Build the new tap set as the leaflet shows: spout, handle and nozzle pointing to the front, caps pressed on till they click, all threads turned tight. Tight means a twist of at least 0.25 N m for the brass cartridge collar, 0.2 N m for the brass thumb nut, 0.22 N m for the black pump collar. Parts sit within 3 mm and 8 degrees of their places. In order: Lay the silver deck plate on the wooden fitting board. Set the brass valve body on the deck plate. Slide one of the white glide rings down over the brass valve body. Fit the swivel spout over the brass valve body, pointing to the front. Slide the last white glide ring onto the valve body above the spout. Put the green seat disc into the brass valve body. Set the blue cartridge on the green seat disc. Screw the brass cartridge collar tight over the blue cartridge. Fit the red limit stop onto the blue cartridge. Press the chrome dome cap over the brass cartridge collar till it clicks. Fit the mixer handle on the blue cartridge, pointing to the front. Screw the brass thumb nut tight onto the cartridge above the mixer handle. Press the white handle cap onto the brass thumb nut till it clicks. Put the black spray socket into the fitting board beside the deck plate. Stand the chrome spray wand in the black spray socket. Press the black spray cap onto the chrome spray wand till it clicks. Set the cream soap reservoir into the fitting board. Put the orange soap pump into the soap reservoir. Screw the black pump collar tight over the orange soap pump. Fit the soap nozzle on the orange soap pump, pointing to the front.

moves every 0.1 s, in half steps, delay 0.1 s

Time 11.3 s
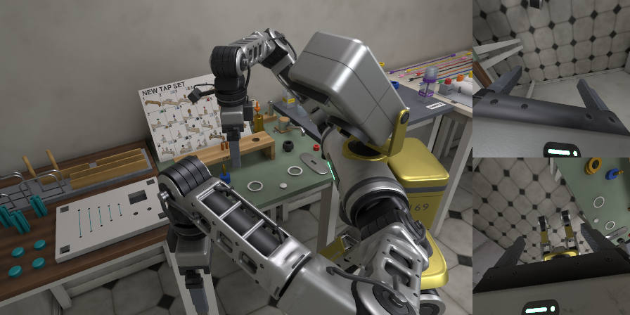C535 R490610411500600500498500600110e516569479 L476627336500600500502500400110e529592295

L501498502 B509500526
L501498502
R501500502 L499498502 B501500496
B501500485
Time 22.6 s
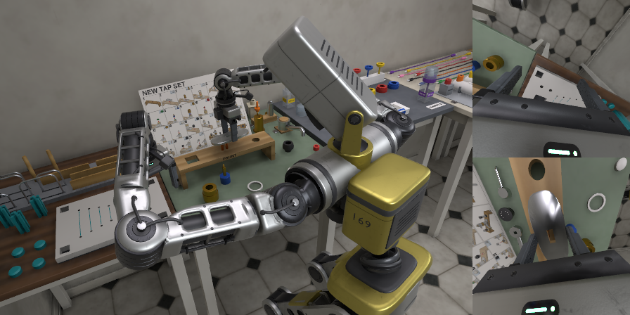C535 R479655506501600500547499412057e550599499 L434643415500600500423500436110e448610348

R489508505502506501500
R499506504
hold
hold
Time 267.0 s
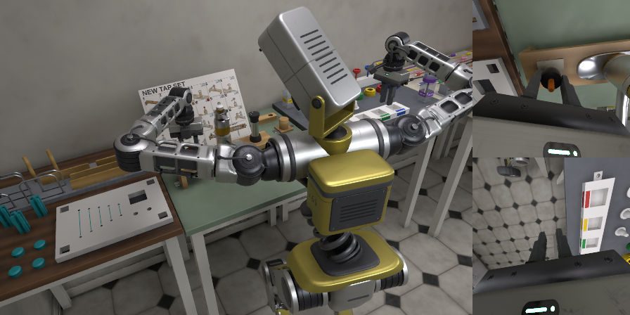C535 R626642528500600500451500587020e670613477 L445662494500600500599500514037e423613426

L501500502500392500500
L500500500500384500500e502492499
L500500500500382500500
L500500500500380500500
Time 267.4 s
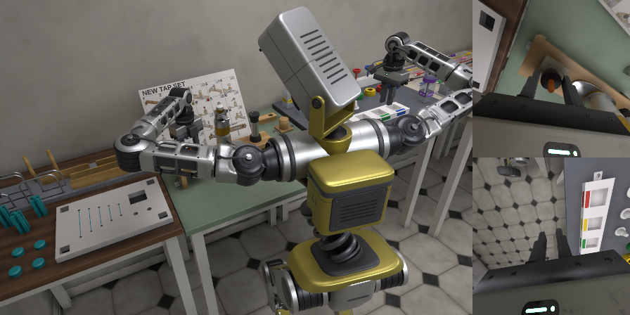C535 R626642528500600500451500587020e670613477 L445662494500600500563500577044e423613426

L500500500500380500500
L501500502500380500500e499496498
L501500502500382500500
L500500500500382500500
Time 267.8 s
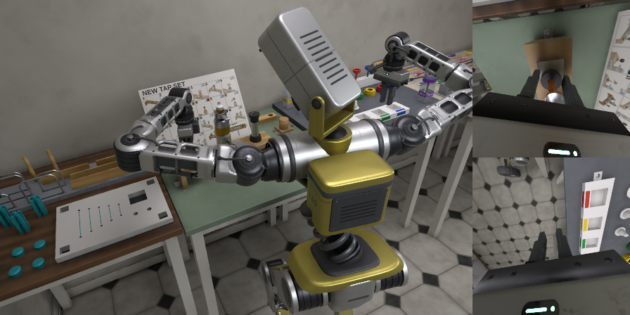C535 R626642528500600500451500587020e670613477 L445662494500600500481500598044e423612425

L499500498500382500500e501494498
L500500500500380500500
L501498502500380500500
L500500500500382500500
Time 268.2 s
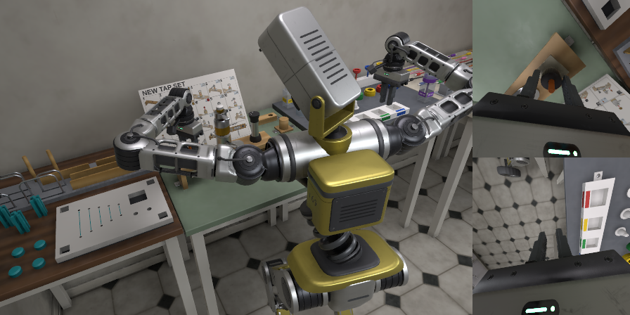C535 R626642528500600500451500587020e670613477 L445662494500600500412500548044e423611425

L499500498500382500500
L499500498500380500500e502492499
L500500500500380500500
L501500502500382500500
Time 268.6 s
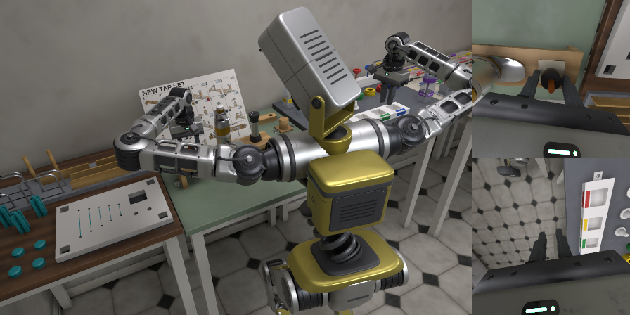C535 R626642528500600500451500587020e670613477 L445662494500600500407500463044e423611425

L500502500500384500500
L498500501500400500500
L500500500500428500488
L500500500500486500500e501492498
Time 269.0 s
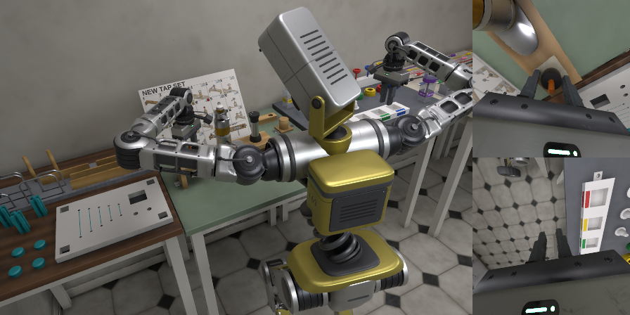C535 R626642528500600500451500587020e670613477 L445662494499600500463500407044e423611425

L500500500500544500500
L500500500500586500500
L500502500500608500500
L502502499500616500500
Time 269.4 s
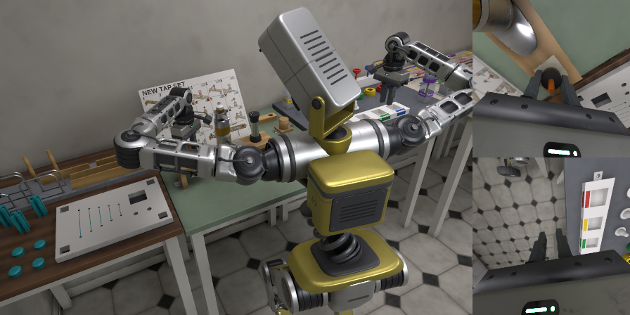C535 R626642528500600500451500587020e670613477 L445662494499600500445500416037e423611425

L502502499500618500500e499500498
L500502500500620500500
L500500500500620500500
L500500500500620500500
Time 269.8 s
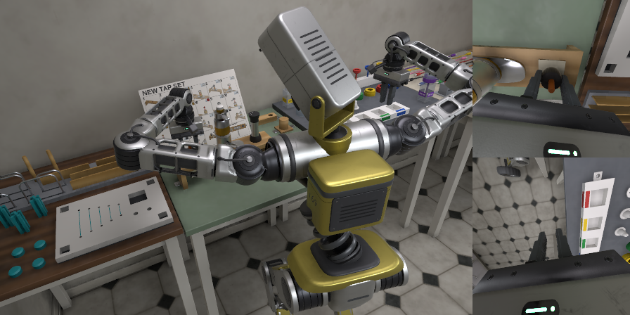C535 R626642528500600500451500587020e670613477 L445662494500600500401500487037e423611425

L501500502500620500500e500498500
L501500502500618500500
L500500500500618500500
L500502500500620500500
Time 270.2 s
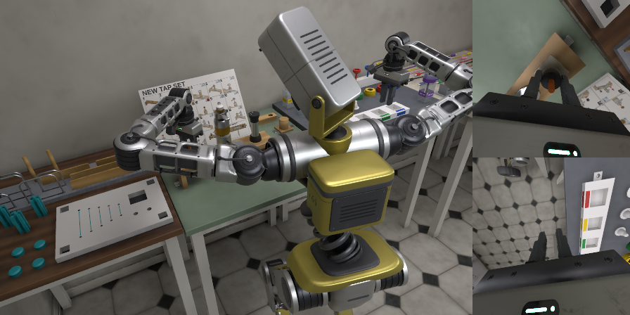C535 R626642528500600500451500587020e670613477 L445662494500600500427500568037e423612425

L500502500500620500500e500500500
L500500500500618500500
L501500502500618500500
L501500502500620500500
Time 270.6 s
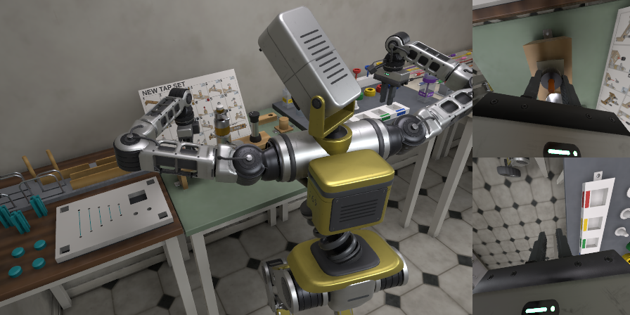C535 R626642528500600500451500587020e670613477 L445662494500600500505500600037e423613425

L500502500502620499500e502496499
L500502500502620499500
L500500500500616500500
L500500500500600500500
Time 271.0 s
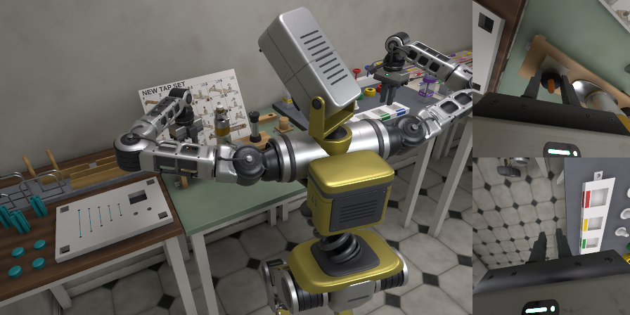C535 R626643528500600500451500587020e670613477 L445662494500600500580500560037e423613425

L501500502500578500500
L501500502500544500500
hold
L500500500
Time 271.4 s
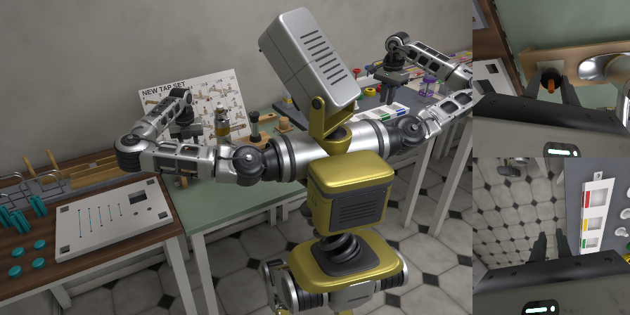C535 R626642528500600500451500587020e670613477 L445662494500600499600500507037e423613426

hold
L500500500500496500510
L500500500500472500508
L500500500500442500500
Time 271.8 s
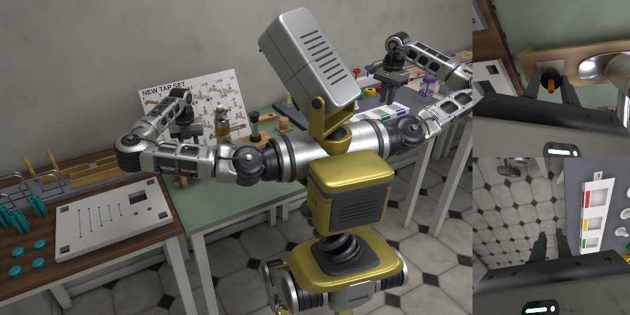C535 R626642528500600500451500587020e670613477 L445662494500600500600500510046e423614426

L500500500500412500500e499496498
L500500500500392500500
L500500500500382500500
L500502500500380500500e501494498
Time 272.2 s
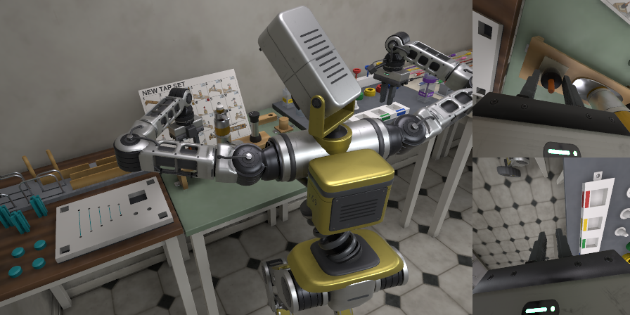C535 R626642528500600500451500587020e670613477 L445662494500600500572500570045e422613426

L500500500500380500500
L502498499500382500500
L500500500500382500500
L500500500500382500500e499498498
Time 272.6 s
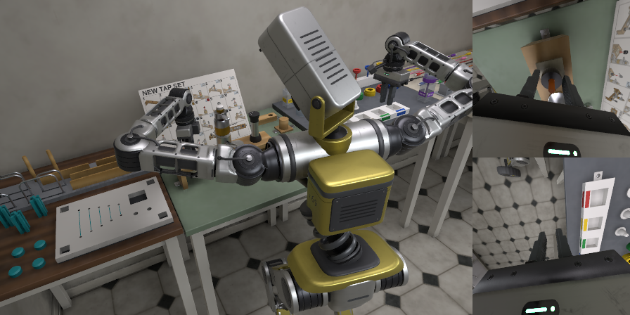C535 R626642528500600500451500587020e670613477 L445662494500600500492500600045e423613425

L500500500500380500500
L500500500500380500500
L500502500500380500500e502492499
L500500500500382500500
